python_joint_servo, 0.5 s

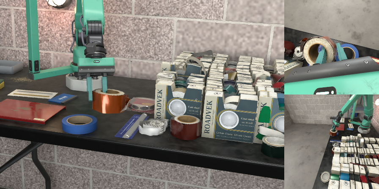R joints 33 21 114 16 0, 430 -283 117, 41 -27 -87, -55 -84 0, 32. Camera 1363 -1030 512, -67 68 -31, 70 71 3
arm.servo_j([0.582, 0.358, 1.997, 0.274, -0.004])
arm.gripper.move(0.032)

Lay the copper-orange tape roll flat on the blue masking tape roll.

arm.servo_j([0.764, 0.318, 2.160, 0.155, -0.005])
arm.gripper.move(0.000)
